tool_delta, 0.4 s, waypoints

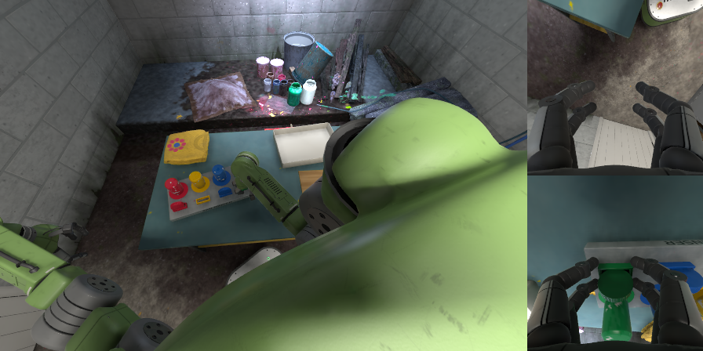R -73 726 352, -6 98 18, -94 1 -33, 44, tips 19 -30 146, 18 30 146, -18 32 147, -18 -32 147. L -627 634 84, 1 100 2, 39 1 -92, 57, tips 19 36 147, 18 -37 147, -18 -37 147, -18 36 147. Base. Head -37 60. Camera 792, 0 87 49, 100 0 0

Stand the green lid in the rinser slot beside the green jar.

R506500510499486500501t500500500i500500500m500475493r500525493 L500500500500500500499t500501500i500500500m500500500r500501500 B500500500
